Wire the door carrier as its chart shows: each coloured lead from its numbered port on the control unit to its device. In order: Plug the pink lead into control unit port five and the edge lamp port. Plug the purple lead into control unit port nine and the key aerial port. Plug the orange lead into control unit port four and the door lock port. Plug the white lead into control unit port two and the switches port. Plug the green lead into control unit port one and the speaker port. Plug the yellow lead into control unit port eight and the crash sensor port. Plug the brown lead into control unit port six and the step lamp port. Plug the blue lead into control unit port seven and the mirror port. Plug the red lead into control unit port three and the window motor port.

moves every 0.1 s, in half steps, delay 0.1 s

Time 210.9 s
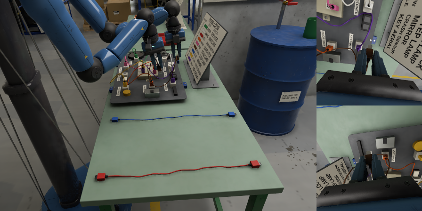C534 R497610498520598505402520493018e434583443 L521611531510599502599490508018e438575528

B475538497
B473540497
B473542497
B473543497
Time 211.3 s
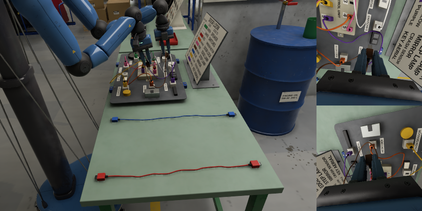C534 R483610512520598504402520494018e419583456 L507611544510599502599490507018e424575542

B472542497
B473541497
B475539498
B476537498
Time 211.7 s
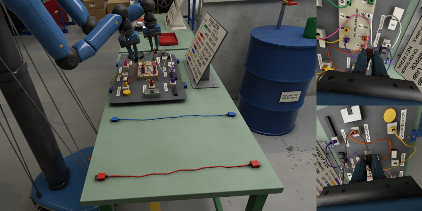C534 R467610527520598504402520495018e403583472 L491611559510599502599489506018e409575557

B477534498
B480530498
B483526498
B486521498
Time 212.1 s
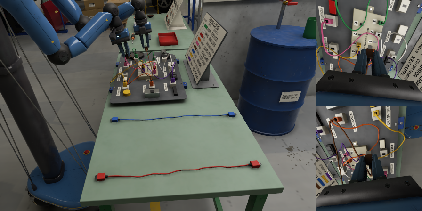C534 R453610541520598504402520495018e388583487 L478611572511599502599489506018e394575572

B489516499
B493512499
B497506499
hold
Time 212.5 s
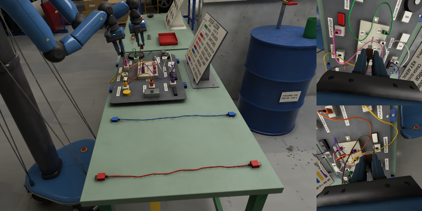C534 R448610546520598504402521496018e384583491 L473611577511599502599489505018e390575577

hold
hold
hold
hold
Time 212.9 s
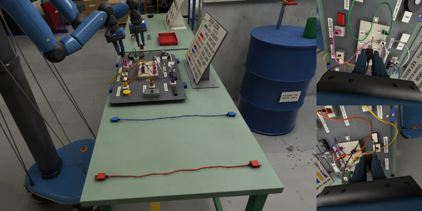C534 R449610545520598504402520496018e384583492 L473611577510599502599490505018e390575577

hold
hold
hold
hold
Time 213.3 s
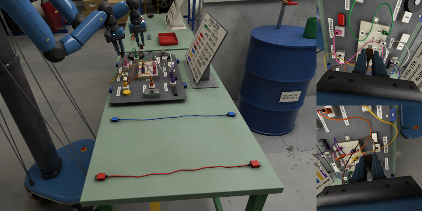C534 R448610546520598504402520496018e384583492 L473611577510599502599489505018e390575577

R499520496514494510500 L496520508483504507500
R498540494528490519500 L489538520463506514500
R498542494536492519500 L489540525455506512500
R499532496537494518500 L489532525454504508500
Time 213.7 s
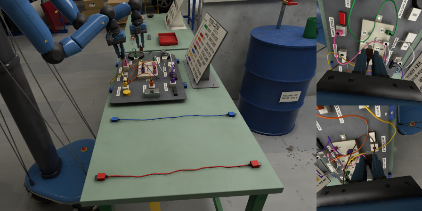C534 R448615545513598515401514494018e383584488 L472615579505599488600496504018e391575581

R499522496539496517500 L490520524455502505500
R497516495541500513500 L490512524457500501500
R499512496539502509500 L491510521459498497500
R502514499533504508500 L493512517463496497500
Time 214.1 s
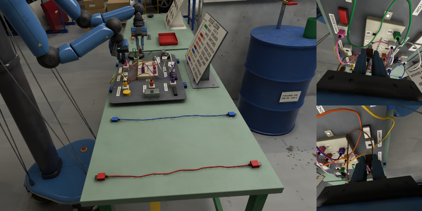C534 R448621544500590543400503494018e380586481 L470621585500589455600501503018e392573590

R505530511521504505500 L500530507479498498500
R507550520 L505548497
R507552520 L506552491500500500500
R506544515 L506544491
